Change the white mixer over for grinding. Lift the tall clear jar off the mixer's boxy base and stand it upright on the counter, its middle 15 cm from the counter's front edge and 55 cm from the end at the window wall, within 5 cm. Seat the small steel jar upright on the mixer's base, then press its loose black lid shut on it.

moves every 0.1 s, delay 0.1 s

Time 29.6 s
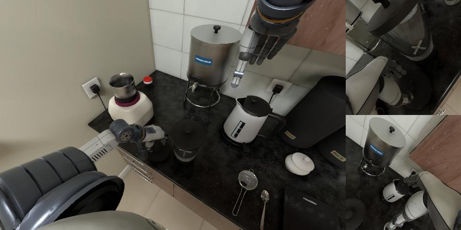C550 R541542326499600500552500585096t515488623i521606624m504606625r487607622l472604602e579510261 L484638327500600500419500441049t515485624i521421626m504421626r488420622l473419609e417591265 E532550

L500511499
L500506500
hold
L500500500
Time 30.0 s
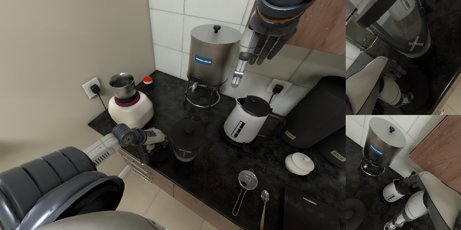C550 R541542326499600500552500585096t515488623i521606624m504606625r487607622l472604602e579510261 L484643327500600500419500441049t515485624i521421626m504421626r488420622l473419609e418592264 E532550

hold
Lt500495500i500506500m500505500r500505500l500505500
hold
Li500506500m500505500r500505500l500505500
Lt500496500i500507500m500505500r500505500l500505500
Li500507500m500505500r500505500l500505500
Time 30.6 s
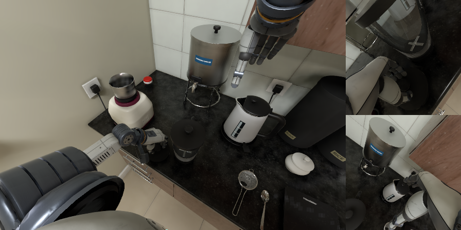C550 R541542326499600500552500585096t515488623i521606624m504606625r487607622l472604602e579510261 L484643327500600500419500441039t515480624i521427626m504426626r488425622l473424609e418592264 E532550

Lt500496500i500507500m500506500r500505500l500505500
Lt500496500i500507500m500506500r500505500l500505500
Lt500496500i500507500m500506500r500505500l500505500
Lt500496500i500507499m500506499r500505500l500505500
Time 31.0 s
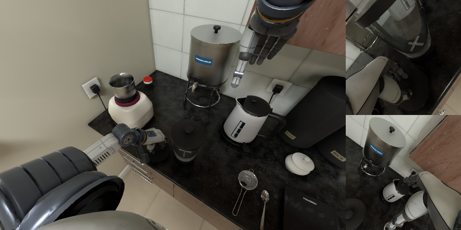C550 R541542326499600500552500585096t515488623i521606624m504606625r487607622l472604602e579510261 L484643327500600500419500441026t515476624i521437626m504433626r488432622l473431609e418592264 E532550

Lt500499500i500503499m500501499r500507500l500507500
Lt501486496i500507497m500503498r500508500l500508500
Lt502473491i499513495m500506497
Lt503465486i499518493m500510496
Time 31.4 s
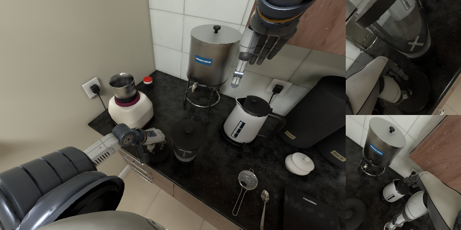C550 R541542326499600500552500585096t515488623i521606624m504606625r487607622l472604602e579510261 L484643327500600500419500441021t516474624i521440625m504435625r488441622l473440609e418592264 E532550

Lt503471489i499516494
Lt500482494i499509497m501513496r500504498l499501500
Lt498487495i499506498m501509498r501505498
Lt498488496i499506498l500501500
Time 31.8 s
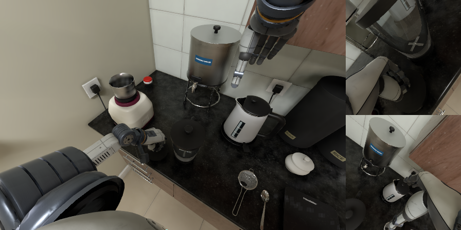C550 R541542326499600500552500585096t515488623i521606624m504606625r487607622l472604602e579510261 L484643327500600500419500441000t519459620i521449623m504440624r487443621l472442609e418592264 E532550

Lm500502500r500501500l500502500
Lt499499500i500500499m499496501r500494501l499496501
Lt498516503i501486501m499485502r500488501l499488502
Lt498527504i501475502m500480502r500477501l500477500
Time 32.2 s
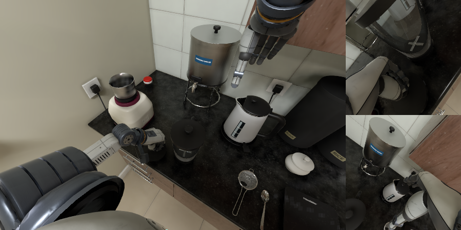C550 R541542326499600500552500585096t515488623i521606624m504606625r487607622l472604602e579510261 L484643327500600500419500441000t517458621i520446623m504442623r488442621l472440610e418592264 E532550

Lt498527503i501476502
Lt499517501m500490500l501489498
Lt500506500i500495500m500495500r500496500l501496499
Lt500501500l500498500
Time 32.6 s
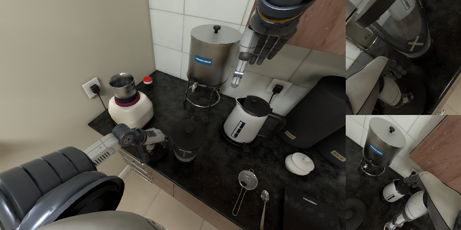C550 R541542326499600500552500585096t515488623i521606624m504606625r487607622l472604602e579510261 L484643327500600500419500441050t515486624i521421626m504422625r488421622l472419609e418592264 E532550

hold
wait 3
L494500502
L488501504
L487501504
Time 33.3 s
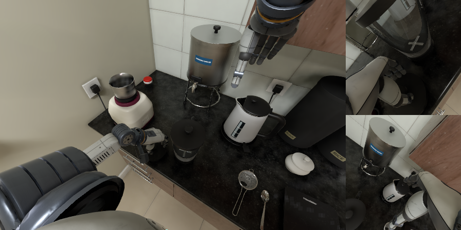C550 R541542326499600500552500585096t515488623i521606624m504606625r487607622l472604602e579510261 L483643327500600500419500441051t515486624i521421626m504421625r488420622l472418609e417591264 E532550

L490501503
L494501502
hold
hold
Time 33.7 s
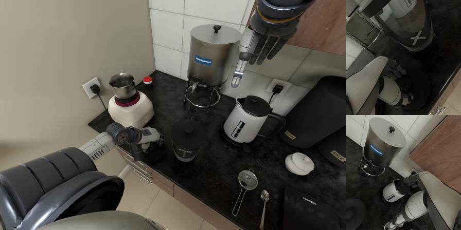C550 R541542326499600500552500585096t515488623i521606624m504606625r487607622l472604602e579510261 L479644328500600500419500441051t515486624i521421626m504421625r488420622l472418609e415589264 E532550

hold
Lt500494500i500505500m500505500r500505500l500504500
hold
Li500505500m500505500r500505500l500504500
Lt500496500i500506500m500505500r500506500l500504500
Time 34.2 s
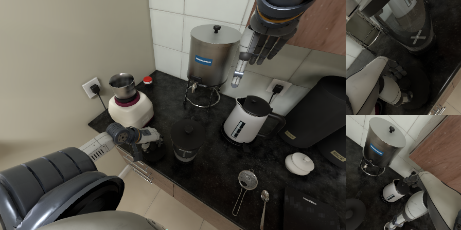C550 R541542326499600500552500585096t515488623i521606624m504606625r487607622l472604602e579510261 L478644328500600500419500441042t515481624i521425626m504425625r488425622l472421609e415589264 E532550

Lt500496500i500506500m500505500r500506500l500504500
Lt500496500i500506500m500505500r500506500l500504500
Lt500496500i500506500m500505500r500506500l500504500
Lt500496500i500506500m500505500r500506500l500504500
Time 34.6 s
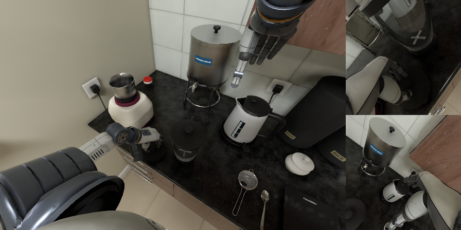C550 R541542326499600500552500585096t515488623i521606624m504606625r487607622l472604602e579510261 L478644328500600500419500441031t515477624i521432626m504431625r488432622l472426609e415589264 E532550

Lt500496500i500506500m500505500r500506500l500505500
Lt500499500i500502500m499500500r500505500l500506500
Lt501487497i499507498m500502499l500508500
Lt502474491i499513495m500506497
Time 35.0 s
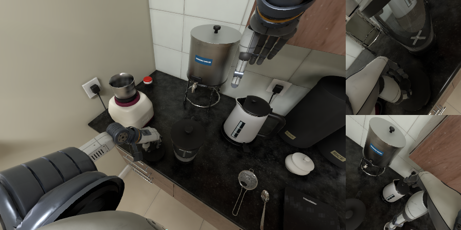C550 R541542326499600500552500585096t515488623i521606624m504606625r487607622l472604602e579510261 L479644328500600500419500441026t515475625i521436626m504434625r488439622l472434609e415589264 E532550

L500500500t504465486i499519493m501509497
Li499519493m501509497
Li499521492m501511496r500502500l500502500
Lt503468487
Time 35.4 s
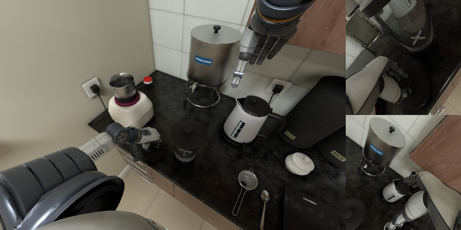C550 R541542326499600500552500585096t515488623i521606624m504606625r487607622l472604602e579510261 L479644328500600500419500441022t515472624i521436626m504434625r488440622l473438609e415589264 E532550

hold
hold
L500493500
L500486501
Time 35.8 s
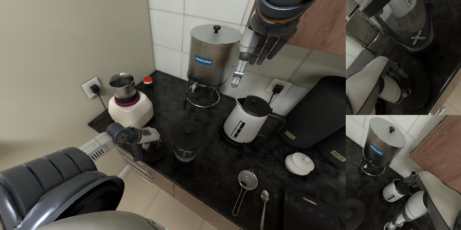C550 R541542326499600500552500585096t515488623i521606624m504606625r487607622l472604602e579510261 L479643328500600500419500441022t515472624i522436626m504434625r488442622l473439609e415589264 E532550

L502481507
L504479515
L506474525
L508469532e507497536
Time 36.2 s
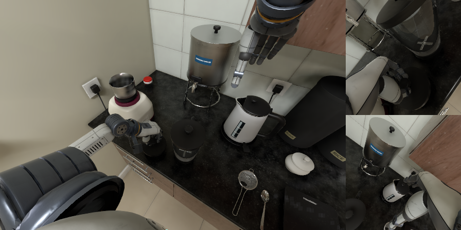C550 R541542326499600500552500585096t515488623i521606624m504606625r487607622l472604602e579510261 L480635333500600500419500441022t515472624i522436626m504434625r488442622l473439609e414587268 E532550

L508464532
L506459529
L503455524
L500453519t505468487
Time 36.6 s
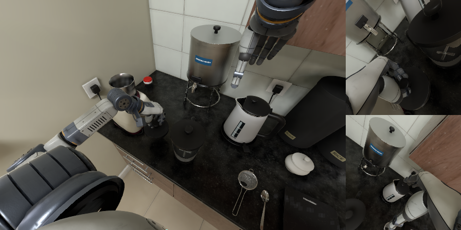C550 R541542326499600500552500585096t515488623i521606624m504606625r487607622l472604602e579510261 L482618346500600500419500441022t515472624i522436626m504434625r488442622l473439609e416584284 E532550

L495452514
L491451511
L488451509
L485453508
